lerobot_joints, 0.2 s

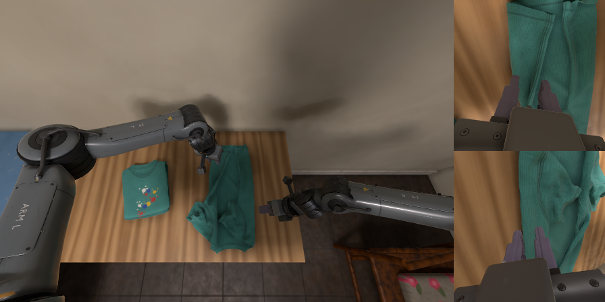R joints 74 60 -117 126 -35 -14 -47, 290 -149 95, 0 47 -88, -14 88 46, 18. L joints 80 21 -102 87 -66 -7 135, 491 53 121, 3 -14 -99, -34 -93 12, 30. Torso joints 646. Base. Head 0 66. Camera 219 0 816, 41 0 -91, 0 -100 0
{"right_j1.pos": 74.2, "right_j2.pos": 59.9, "right_j3.pos": -117.2, "right_j4.pos": 126.5, "right_j5.pos": -34.7, "right_j6.pos": -13.7, "right_j7.pos": -46.9, "right_grip.pos": 19, "left_j1.pos": 80.3, "left_j2.pos": 20.6, "left_j3.pos": -102.2, "left_j4.pos": 86.8, "left_j5.pos": -65.9, "left_j6.pos": -6.6, "left_j7.pos": 135.4, "left_grip.pos": 32, "t1.pos": 645.9, "forward.pos": 0.0, "left.pos": 0.0, "turn_left.pos": 0.0, "pan.pos": 0.0, "tilt.pos": 65.9}

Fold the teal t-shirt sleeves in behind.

{"right_j1.pos": 74.2, "right_j2.pos": 60.1, "right_j3.pos": -117.3, "right_j4.pos": 126.6, "right_j5.pos": -34.8, "right_j6.pos": -13.8, "right_j7.pos": -47.0, "right_grip.pos": 19, "left_j1.pos": 80.1, "left_j2.pos": 20.6, "left_j3.pos": -102.1, "left_j4.pos": 87.0, "left_j5.pos": -65.9, "left_j6.pos": -6.6, "left_j7.pos": 135.5, "left_grip.pos": 32, "t1.pos": 646.0, "forward.pos": 22.0, "left.pos": 25.3, "turn_left.pos": 0.0, "pan.pos": -0.1, "tilt.pos": 65.9}
